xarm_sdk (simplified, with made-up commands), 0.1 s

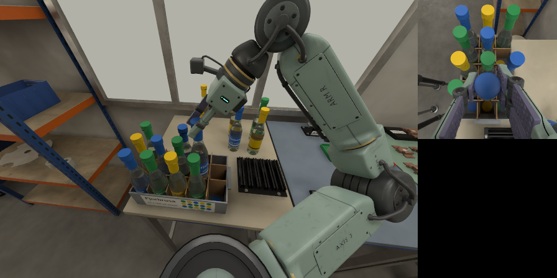R 520 73 293, 0 57 -82, 100 0 0, 29. Base. Head 6 42. Camera 239 9 509, 74 8 -67, 11 -99 0
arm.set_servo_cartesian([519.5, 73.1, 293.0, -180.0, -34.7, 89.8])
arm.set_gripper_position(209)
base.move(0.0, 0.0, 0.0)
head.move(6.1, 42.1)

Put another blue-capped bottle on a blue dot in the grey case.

arm.set_servo_cartesian([519.8, 72.1, 257.1, -179.8, -34.5, 89.7])
arm.set_gripper_position(10)
base.move(-0.2, 0.2, 0.0)
head.move(6.0, 42.0)
